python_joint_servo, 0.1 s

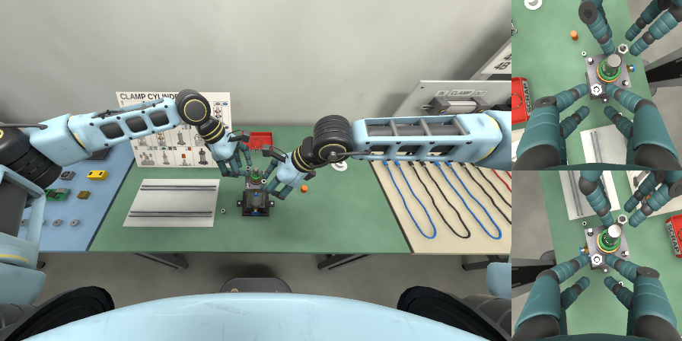R joints 103 49 -109 128 -89 50 -89, 385 -42 194, 10 45 -89, 97 -22 0, 21, tips 18 -18 131, 19 19 131, -19 19 131, -19 -18 131. L joints 86 41 -90 104 105 -68 46, 440 41 192, -10 -44 -89, -97 23 0, 21, tips 19 18 131, 19 -19 131, -19 -19 131, -19 19 131. Torso joints 781. Base. Head 0 54. Camera 127 0 621, 58 0 -81, 0 -100 0
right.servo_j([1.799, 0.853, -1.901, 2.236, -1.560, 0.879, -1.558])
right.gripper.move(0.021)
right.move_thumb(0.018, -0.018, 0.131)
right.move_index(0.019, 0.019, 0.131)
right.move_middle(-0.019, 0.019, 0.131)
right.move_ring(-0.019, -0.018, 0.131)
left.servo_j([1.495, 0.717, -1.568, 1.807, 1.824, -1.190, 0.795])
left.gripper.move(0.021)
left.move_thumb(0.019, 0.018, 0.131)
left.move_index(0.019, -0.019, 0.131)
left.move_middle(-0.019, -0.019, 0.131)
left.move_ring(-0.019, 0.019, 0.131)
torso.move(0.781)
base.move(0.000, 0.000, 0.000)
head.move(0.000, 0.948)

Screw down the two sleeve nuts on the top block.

right.gripper.move(0.010)
right.move_thumb(0.018, -0.012, 0.131)
right.move_index(0.019, 0.014, 0.131)
right.move_middle(-0.019, 0.015, 0.131)
right.move_ring(-0.019, -0.015, 0.131)
left.gripper.move(0.012)
left.move_thumb(0.019, 0.012, 0.131)
left.move_index(0.019, -0.016, 0.131)
left.move_middle(-0.019, -0.014, 0.131)
left.move_ring(-0.019, 0.015, 0.131)
